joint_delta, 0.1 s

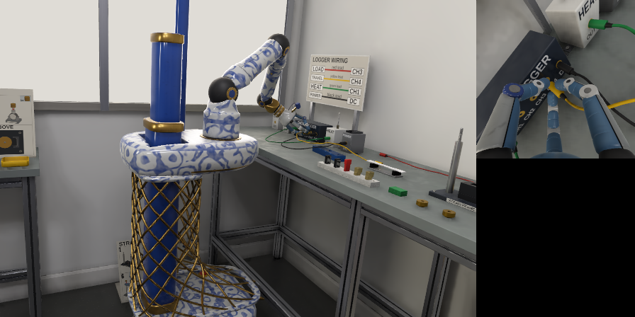R joints -12 51 35 107 75 -72 114, 593 185 897, 74 -39 -55, -65 -18 -74, 13, tips 0 -19 147, 10 2 145, -15 2 146. Torso joints 525. Base. Camera -558 -1350 1190, 45 86 -23, 89 -44 7

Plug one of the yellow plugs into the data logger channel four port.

R498502496500489498508487t500500500i486497493m515499494 B500500500
